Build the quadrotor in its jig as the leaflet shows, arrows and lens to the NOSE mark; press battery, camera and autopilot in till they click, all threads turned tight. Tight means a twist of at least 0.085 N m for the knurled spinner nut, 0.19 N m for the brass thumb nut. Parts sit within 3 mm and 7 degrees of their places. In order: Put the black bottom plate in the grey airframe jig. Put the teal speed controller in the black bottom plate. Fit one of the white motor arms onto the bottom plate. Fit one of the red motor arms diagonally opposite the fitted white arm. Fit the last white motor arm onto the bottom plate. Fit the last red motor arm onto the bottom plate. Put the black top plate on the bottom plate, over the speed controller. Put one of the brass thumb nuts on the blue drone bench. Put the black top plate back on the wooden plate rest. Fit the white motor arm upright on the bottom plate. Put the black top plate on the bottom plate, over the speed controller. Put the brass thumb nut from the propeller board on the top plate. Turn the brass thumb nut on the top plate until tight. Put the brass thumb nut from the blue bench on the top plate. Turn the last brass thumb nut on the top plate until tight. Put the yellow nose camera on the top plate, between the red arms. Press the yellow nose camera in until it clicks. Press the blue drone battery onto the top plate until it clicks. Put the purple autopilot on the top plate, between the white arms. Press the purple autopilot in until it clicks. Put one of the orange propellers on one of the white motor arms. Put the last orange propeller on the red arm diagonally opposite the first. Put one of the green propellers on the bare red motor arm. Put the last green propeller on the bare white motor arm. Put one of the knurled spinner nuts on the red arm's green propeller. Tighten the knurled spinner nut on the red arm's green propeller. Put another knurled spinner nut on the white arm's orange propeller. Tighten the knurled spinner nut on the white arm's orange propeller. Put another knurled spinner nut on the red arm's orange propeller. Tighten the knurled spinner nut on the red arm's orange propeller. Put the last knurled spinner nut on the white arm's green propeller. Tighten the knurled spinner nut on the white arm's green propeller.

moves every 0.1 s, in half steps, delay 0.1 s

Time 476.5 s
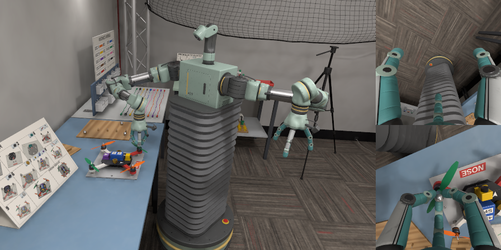C524 R447680585500600500416500446014t500487646i514508645m487509646e404615640 L615625494500600500447500415142t500582647i571459647m429459647e656591546

R500500500498668500500
R500500500498668500500t500507497i490497496m510492494e520560510
R500500500500668500500
R498500500500668500500
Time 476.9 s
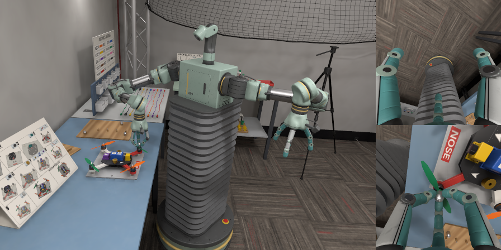C524 R447680584500600499409500542014t500487646i514508645m487508646e407626642 L615625494500600500447500415142t500582647i571459647m429459647e656591546

R498500500500668500500e528560504
R498500502500668500500
R498500502500668500500e524546504
R498500502500668500500
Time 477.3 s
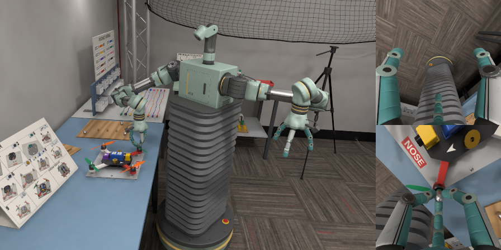C524 R447680584500600500476500597014t500486646i514508645m487508646e411635643 L615625494500600500447500415142t500582647i571459647m429459647e656591546

R498500502500666500500
R498500502500666500500
R498500504500668500500
R498500504500668500500
